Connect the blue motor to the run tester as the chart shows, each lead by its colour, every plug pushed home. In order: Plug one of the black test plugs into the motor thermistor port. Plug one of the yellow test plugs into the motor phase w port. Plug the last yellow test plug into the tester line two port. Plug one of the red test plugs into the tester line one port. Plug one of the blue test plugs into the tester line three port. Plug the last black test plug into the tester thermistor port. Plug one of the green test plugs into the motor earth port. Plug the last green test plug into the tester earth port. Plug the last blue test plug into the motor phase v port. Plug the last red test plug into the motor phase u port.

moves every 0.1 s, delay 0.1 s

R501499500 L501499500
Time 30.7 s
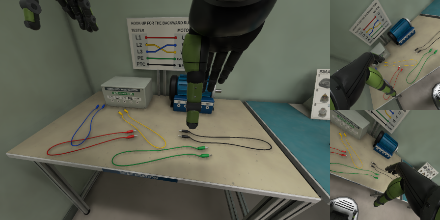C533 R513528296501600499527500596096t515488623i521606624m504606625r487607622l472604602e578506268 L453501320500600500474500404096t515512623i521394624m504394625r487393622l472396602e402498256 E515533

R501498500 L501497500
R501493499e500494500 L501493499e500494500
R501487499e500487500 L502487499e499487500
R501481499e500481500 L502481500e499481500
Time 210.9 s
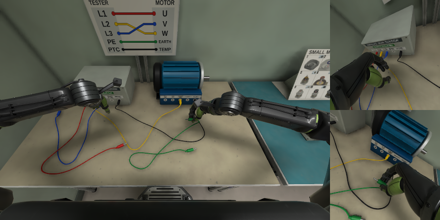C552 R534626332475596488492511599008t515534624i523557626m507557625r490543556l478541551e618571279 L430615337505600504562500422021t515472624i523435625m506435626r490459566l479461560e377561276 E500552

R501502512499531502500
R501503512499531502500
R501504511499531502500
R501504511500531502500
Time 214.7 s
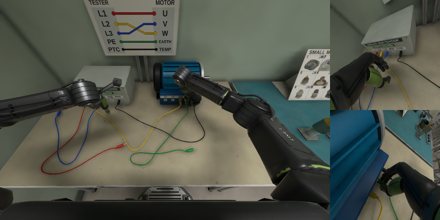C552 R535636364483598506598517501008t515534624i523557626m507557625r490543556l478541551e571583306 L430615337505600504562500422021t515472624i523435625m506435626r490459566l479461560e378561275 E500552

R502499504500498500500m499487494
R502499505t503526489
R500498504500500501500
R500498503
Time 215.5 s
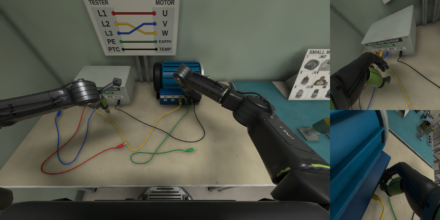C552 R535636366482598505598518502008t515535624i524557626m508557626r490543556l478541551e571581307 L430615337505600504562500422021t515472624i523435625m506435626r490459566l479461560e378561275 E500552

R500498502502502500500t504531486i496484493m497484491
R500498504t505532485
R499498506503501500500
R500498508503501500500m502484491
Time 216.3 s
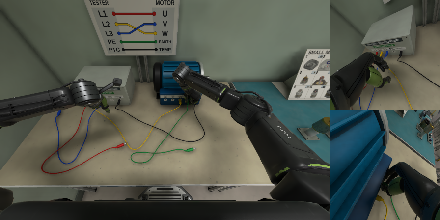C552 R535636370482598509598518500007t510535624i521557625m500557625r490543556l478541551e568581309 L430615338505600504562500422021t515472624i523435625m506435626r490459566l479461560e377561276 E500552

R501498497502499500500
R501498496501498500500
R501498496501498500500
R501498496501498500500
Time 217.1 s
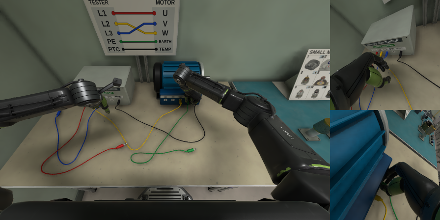C552 R535636368482598510598517504007t514535624i523557625m502557625r490543556l478541551e571581307 L430615337505600504562500422021t515472624i523435625m506435626r490459566l479461560e377561275 E500552

Rt501509497i499496498m501496498 L527504488500503500500e511502516
R501497498t500499500i500501500m499501500 L539506484501505501500e517504524
R501493498500500500500t500497500i500503500m498503500 L546507481500505501500
R502481494t500495500i500505500m499505500 L550506480500506500500
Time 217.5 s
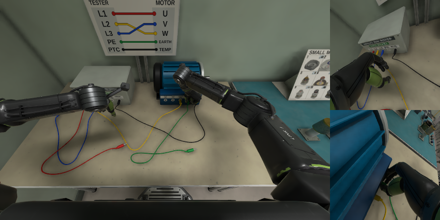C552 R535636368482598510598517504008t514534624i523558625m503558626r490543556l478541551e571582307 L440618333505600504559501419021t515472624i523435625m506435626r490459566l479461560e382562281 E500552

R504471491500499500500t500493500i500507500m501507500r500498504l500500503 L551507480500506500500
R507475486500493498500t501496500i501505500m502505500r500499503l500499503e517486500 L550508480501506500500
R509486482500486497500r500498507l501498506e525484497 L549507479501506500500e542511530
R510490480500483496500m503501500r500499504l500499504e527483496 L550508479500506500500e547499531
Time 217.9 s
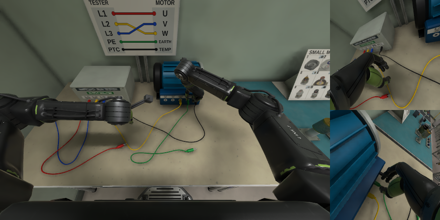C552 R537627365483598509598516508020t514528624i523564625m503564625r490542558l478541553e576578307 L461621325505600505552502414021t515472624i523435625m506435626r490459566l479461560e396567295 E500552

R509491479499483496500r500500504l500500503e525482495 L550507480500506500500e553486531
R509491479499483497500r500500502l500500502e524481494 L549508480500506500500e556482527
R509491479500482497500m501500500r500500502e524481492 L548508480500506500500e558488521
R509491479500482496500r500500502e522486491 L548509480500505501500e555502515
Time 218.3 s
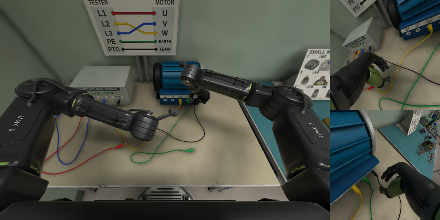C552 R540623356487599505594511533021t515528624i524564625m506565625r490541563l478540557e587570304 L482624316505600505544502410021t515472624i523435625m506435626r490459566l479461560e418564308 E500552

R508491479500483496500r500500502l501500501e521491490 L548510479500506500500e554513507
R508491480501483497500r500499501e521492488 L547511479500506500500e551515503
R508491480502483497500r500499501 L546512480501506500500e550516498
R508490479502483496500l500499501 L546514481501506500500e543529492
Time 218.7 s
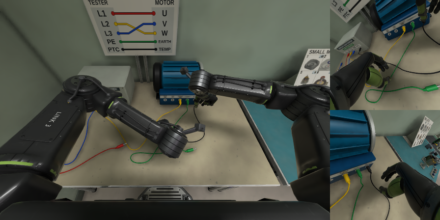C552 R544619347491600503582506557021t515528624i524565625m506565625r490541565l479540559e597564300 L503629308504600505536503407021t515472624i523435625m506435626r490459566l479461560e442567312 E500552

R507490480501484496500 L544515481500506499500e536540486
R506493483501487497500 L535514484500505499500e526540484
R504494487501490498500 L525511489e518534484
R501495492501494499500 L514508494501502500500e510522489
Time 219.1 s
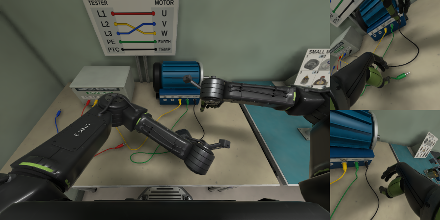C552 R548616339495600504567501574021t515528624i524564625m506565625r490540566l479539560e605562294 L522636300504600505528503404021t515472624i523435625m506435626r490459566l479461560e459582307 E500552

R500497496500497500500 L506504497e504512494
hold
L500499499500500499500
hold
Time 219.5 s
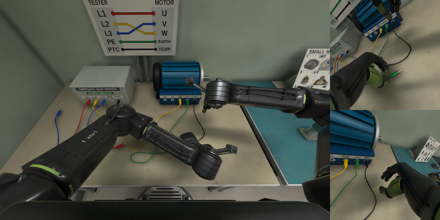C552 R549615338495600504562500578021t515528624i524565625m506565625r490540566l479539560e607561292 L526638299504600505526504404021t515472624i523435625m506435626r490459566l479461560e462588304 E500552

hold
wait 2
R498499499 L498499499
R497499499 L497500499
L497500499
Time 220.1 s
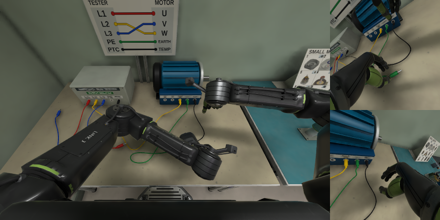C552 R548615338495600504562500578021t515528624i524565625m506565625r490540566l479539560e607561292 L526638299505600505526504404021t515472624i523435625m506435626r490459566l479461560e461588304 E500552

hold
hold
L502506499500499500500e501509495
L505513500500498500500e503518490
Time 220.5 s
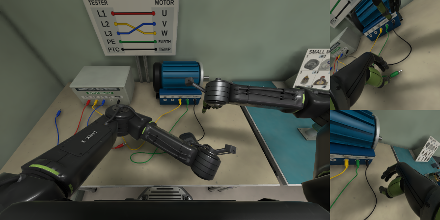C552 R548615338495600504562500578021t515528624i524565625m506565625r490540566l479539560e607561292 L526640299505600505527504404021t515472624i523435625m506435626r490459566l479461560e461590303 E500552

L504515500500498500500e501518490
L501513499e499514492
L499510499e497511494
L498507499e497509495
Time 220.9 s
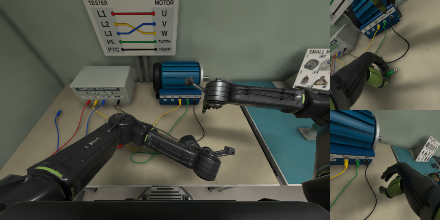C552 R548615338495600504562500578021t515528624i524565625m506565625r490540566l479539560e607561292 L527645299504600505528503404021t515472624i523435625m506435626r490459566l479461560e461595300 E500552

L498504500e497508495
L499503500e498508495
hold
L499501499
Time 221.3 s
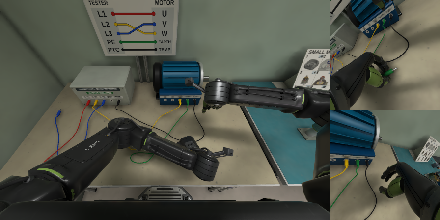C552 R548615338495600504562500578021t515528624i524565625m506565625r490540566l479539560e607561292 L527647299505600505528503404021t514471624i523435625m506435626r490459566l479461560e460599298 E500552

Lt501500500
hold
Lt501495500i500504500m501506499
L499500499
Le500505496
L499500500t501495500i500504500m500504500
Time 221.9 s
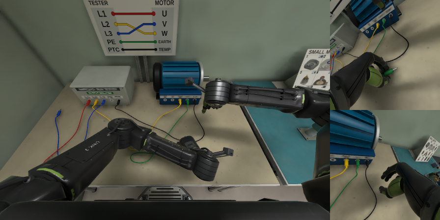C552 R548615338495600504562500578021t515528624i524565625m506565625r490540566l479539560e607561293 L527647299505600505528503404016t514470625i523438625m506439625r490459566l479461560e460600298 E500552

Lt500496500i500504500m500504500
L499500500t500497500i500504500m500502500e500503498
Lt500500499i500505500m500499500
Lt501494498i500501499m500502499
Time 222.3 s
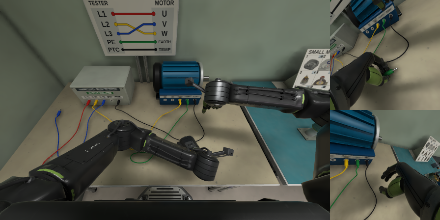C552 R548615338495600504562500578021t515528624i524564625m506565625r490540566l479539560e607561292 L527647299505600505528503404011t514468625i524442625m507442625r490459566l479461560e460601297 E500552

Lt501487496i499504498m499506498r500500497l501499498
Lt502480494i498506497m499508497l501500497
Lm499508497r500500497
Li499507497r500500497l501500497
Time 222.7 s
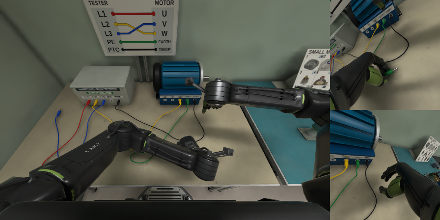C552 R548615338495600504562500578021t515528624i524565625m506565625r490540566l479539560e607561292 L527647299505600505528503404008t515466624i523442625m506442625r490459564l479461558e460602296 E500552

Li499508497m500508496r500500497
L499499500t502482494m500509496l501500498
L500494500t502481493i498509497r500500497l500500498e503489507
L499487499t502483494i499507497m499508496l500500498e506476515
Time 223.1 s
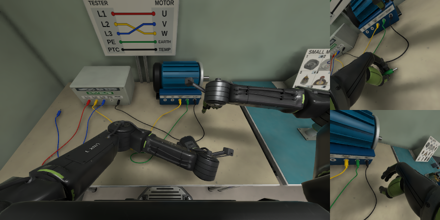C552 R548615338495600504562500578021t515528624i524565625m506565625r490540566l479539560e607561292 L527647299505600505528503404008t515465624i524442625m507442625r490460561l480461555e460602296 E500552

L499476498t501487496i499506498m499507497r500499497l500500498e509465519
L496469500500499499500r500499497l500499498e507459520
L481470508500494498500t502485495i498507498m500507497e491459521
L463475515499487497500i499504499r499499498e473465520
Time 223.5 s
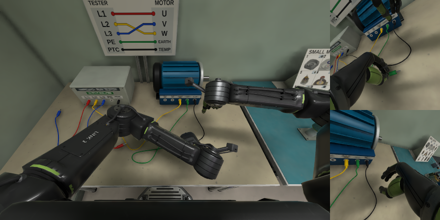C552 R548615338495600504562500578021t515528624i524565625m506565625r490540566l479539560e607561292 L526637300506600506530504405000t515457622i523446624m506448623r490459557l479460552e462588304 E500552

L453480519498484496500t501492497i499504499m500503499l500499499e459474516
L453485520499485496500t499504503i501500502m500501502r500501509l500501508e456482510
L470491513499490497500i501501501e472490504
Lt500502502i501502501m500502502
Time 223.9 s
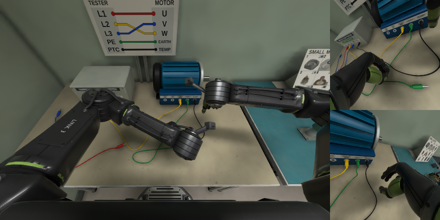C552 R548615338495600504562500578021t515528624i524565625m506565625r490540566l479539560e607561292 L508629308510599506550500413000t515457623i523446625m506448624r490460561l479461555e448576310 E500552

Li500501500m500501500
Lt501491497i499505499m500504498r500500499l500500499
Lt502483493i498509496m499508495r500500497l501500497
Lt502481492i498510496m499509495
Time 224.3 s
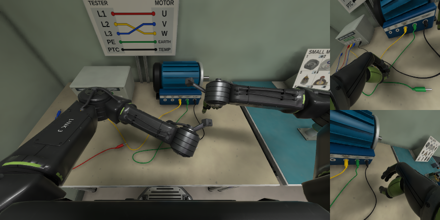C552 R548615338495600504562500578021t515528624i524565625m506565625r490540566l479539560e607561292 L507629308510599505551499414000t516457624i524449625m506450625r490460564l479461558e445575311 E500552

hold
L506502496500504500500t501489495i498504498m500503498e507495501
L516507492500509502500t500507500i500491501m501489501r500500501l500500501e517493501
L524510489501513503500t500521502i500481501m501482502r500500502l500500502e522505497
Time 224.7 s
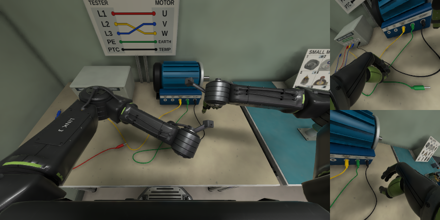C552 R548615337495600504562500578021t515528624i524565625m506565625r490540566l479539560e608561292 L510630307510599505547499412000t515455623i524448625m505450624r490460563l479461557e447575311 E500552

L528512487501515503500t500526502i501479501m501477502e520519493
L521510489501511502500i500484500m500482501r500500502l500500502e513518494
L508503495501505500500i500492500r500500502
Li499497499
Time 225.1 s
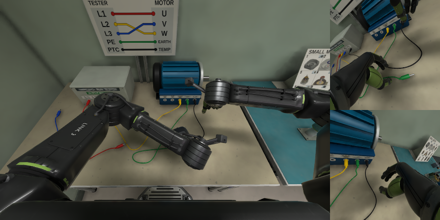C552 R548615338495600504562500578021t515528624i524565625m506565625r490540566l479539560e607561292 L519635303507600504531502405038t515480625i524427626m506427626r490460565l479461559e455580309 E500552

hold
Lt500497500i500502500m500502500
L507503496500504501500t500493500i500507500m500506500e504507497
L518508491501509502500i500510500e511517492
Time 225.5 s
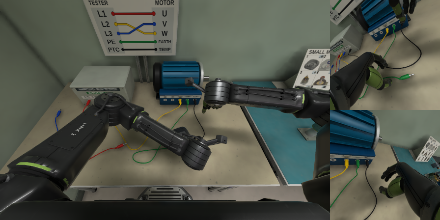C552 R548615338495600504562500578021t515528624i524565625m506565625r490540566l479539560e607561292 L520635303507600504530502405039t515480625i524426625m506425626r490460566l479461560e455580308 E500552

L520509490501510502500t500494500i500506500m500506500e512519491
L514506492501508501500t500495500i500504500m500506500e508513493
L507502496500505500500t500496499m500503499r500500499e503507496
L501500498t500489497i499505499m500506498r500500498l500500498
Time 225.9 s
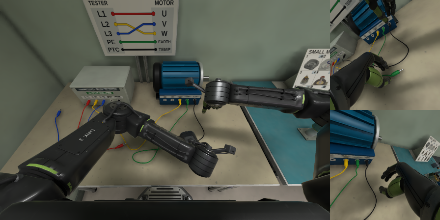C552 R548615338495600504562500578021t515528624i524565625m506565625r490540566l479539560e607561292 L527638300505600504517503402024t516473625i524435625m506433626r490460566l479461560e459586305 E500552

Lt500496499i500502499m500503499r500500499l500500499
L499499499t499501500i500499500m500501500r500500501l500500501
Lt499505502l500500501
hold
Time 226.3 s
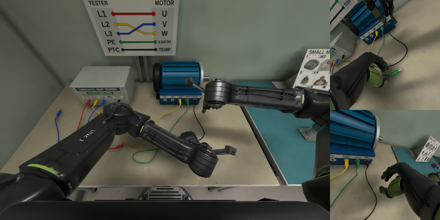C552 R548616338495600504562500578021t515528624i524565625m506565625r490540566l479539560e607561292 L527639300505600504516503401017t515468623i523436625m506436625r490460566l479461559e459587305 E500552

hold
L502504500501499500500
L508512502e505515492
L509515502500499500500e504521489
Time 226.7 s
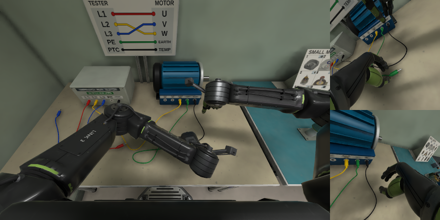C552 R548616338495600504562500578021t515528624i524564625m506565625r490540566l479539560e607561292 L528640300505600505517504402021t515471625i523435625m506436625r490460566l479461560e460588304 E500552

L504514500e500517491
L500511499e498512493
L498508499e497511494
L498505500e497509495
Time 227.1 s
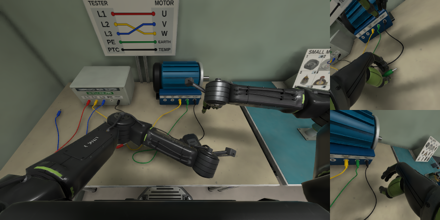C552 R548615338495600504562500578021t515528624i524565625m506565625r490540566l479539560e607561292 L530646301505600504518503402021t515471625i523435625m506436625r490460566l479461560e461595300 E500552

L499504499e498508495
Le499506496
L499502499
Lt501501499
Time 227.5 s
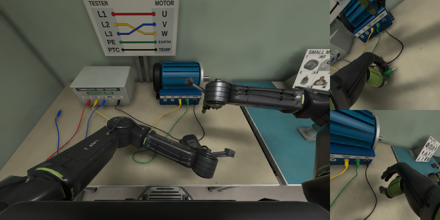C552 R548616338495600504562500578021t515528624i524565625m506565625r490540566l479539560e607561293 L530647301505600504518503402020t514470625i523435625m506436625r490460566l479461560e460598299 E500552

hold
Lt502499500i500501500
Lt501497500i500504500m500504500
L498500500t501497501e499504498
Lt501496500i500505500e498508496
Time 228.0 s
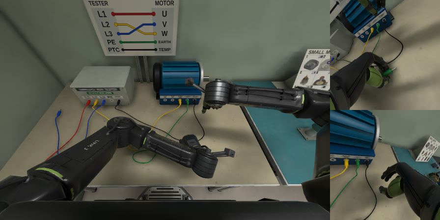C552 R548616338495600504562500578021t515528624i524564625m506565625r490540566l479539560e607561293 L530647301505600504518503402018t514470624i523437625m506438625r490460566l479461560e460599299 E500552

Lt501495500i500505500m500504500
Lt501494500i500505500m500504500e499505496
Li500505500m500504500
Lt501498499i500501500m501500500
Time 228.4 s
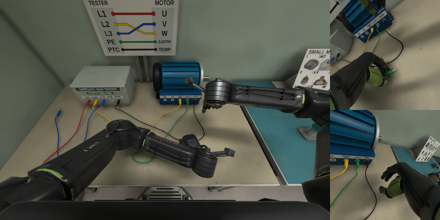C552 R548615338495600504562500578021t515528624i524564625m506565625r490540566l479539560e607561293 L530647301506600504518503402011t515469625i524442626m506442625r490460566l479461560e459601297 E500552

Lt501491497i499503499m500502499r500500499l500500499
Lt502484494i499505497m500505497r500500497l501500497
Lt502481494i499508497m499507497
Lt502483495r500500497
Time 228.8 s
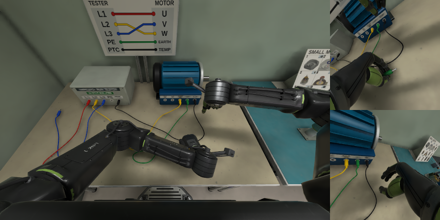C552 R548616338495600504562500578021t515528624i524565625m506565625r490540566l479539560e607561292 L530647301505600504518503402009t515466624i524443625m506442625r490460564l479461557e459601297 E500552

Lm500507497r500500497l501500497
Li498509497
L498496499t502482494i498510496m500509496r500500497
L498491499t502481493r500500497l500500498e500502499
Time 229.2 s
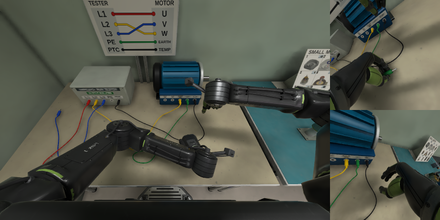C552 R548615338495600504562500578021t515528624i524565625m506565625r490540566l479539560e607561293 L530647301505600504518503402008t515466624i524443625m507442625r491460561l480461555e459601297 E500552

L499481499l500500498
L500471499r499499497e505484510
L488468504500495499500l500499499e498463524
L469473512499488497500e482455529
